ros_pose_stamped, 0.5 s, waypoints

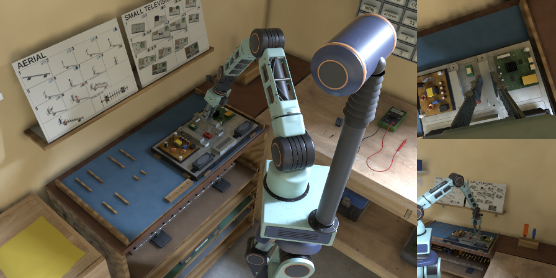R 358 -519 98, 29 -19 -94, -55 -83 -1, 25. Base. Camera 173 936 1299, 9 -73 -68, -99 -14 1
pose: {position: {x: 0.3582, y: -0.5190, z: 0.0983}, orientation: {x: 0.942, y: -0.284, z: 0.170, w: 0.048}}
gripper: {position: 0.0250}
base: {forward: 0.0000, left: 0.0000, turn_left: 0.000}

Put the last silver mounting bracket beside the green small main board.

pose: {position: {x: 0.3583, y: -0.5191, z: 0.0878}, orientation: {x: 0.942, y: -0.284, z: 0.170, w: 0.050}}
gripper: {position: 0.0000}
base: {forward: 0.0000, left: 0.0001, turn_left: 0.000}
